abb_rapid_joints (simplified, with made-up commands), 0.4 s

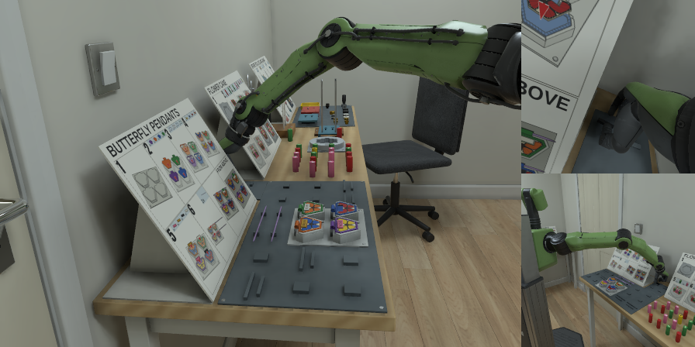R joints -60 109 55 24 144, 449 -673 13, 5 19 -98, 84 -54 -6, 8, tips 18 30 106, 18 64 108, 6 43 74, -10 40 66. Torso joints 575. Base. Camera 658 392 421, -28 -90 -32, -95 31 -6
MoveAbsJ [-60.2,109.5,55.2,23.9,143.6], v10, fine, tool0;
g_MoveTo 8.4;
Set_thumb [17.5,30.2,106.5];
Set_index [18.0,63.9,108.1];
Set_middle [6.1,43.3,74.2];
Set_ring [-9.9,40.4,65.7];
Set_torso [575.4];
Set_base [0.0,0.0,0.0];

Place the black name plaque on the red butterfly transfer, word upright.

MoveAbsJ [-61.0,109.9,56.1,22.2,144.2], v20, fine, tool0;
g_MoveTo 8.7;
Set_thumb [17.5,29.8,106.7];
Set_index [18.0,63.9,108.0];
Set_middle [6.0,43.5,73.8];
Set_ring [-9.9,41.2,64.9];
